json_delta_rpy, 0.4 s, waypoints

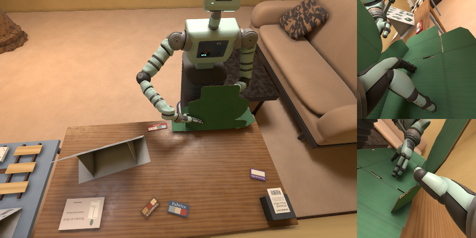R 479 -180 837, 2 22 -98, 9 97 22, 45, tips 51 68 53, 18 123 79, 4 129 85. L 385 -47 786, 5 -6 -100, -54 84 -8, 81, tips 13 10 103, 18 -88 105, 6 -86 106. Base. Camera 1025 -322 1769, -54 7 -84, 10 99 2

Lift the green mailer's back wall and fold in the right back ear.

{"right": {"position": {"x": 64.4, "y": 1.2, "z": -13.5}, "rotation": {"roll": 2.5, "pitch": -0.3, "yaw": -5.0}, "grip": 0.57, "thumb": {"thumb_x": 0.0, "thumb_y": 0.0, "thumb_z": -1.0}, "index": {"index_x": 19.8, "index_y": 4.5, "index_z": -11.2}, "middle": {"middle_x": -0.7, "middle_y": -0.5, "middle_z": 0.4}}, "left": {"position": {"x": 2.8, "y": 2.4, "z": -13.4}, "rotation": {"roll": 2.6, "pitch": 2.5, "yaw": 0.4}, "thumb": {"thumb_x": -0.4, "thumb_y": -0.3, "thumb_z": 0.3}, "index": {"index_x": -0.1, "index_y": -0.8, "index_z": 0.1}, "middle": {"middle_x": -3.1, "middle_y": -9.6, "middle_z": 0.3}}, "base": {"forward": -0.3, "left": 0.2, "turn_left": 0.0}}
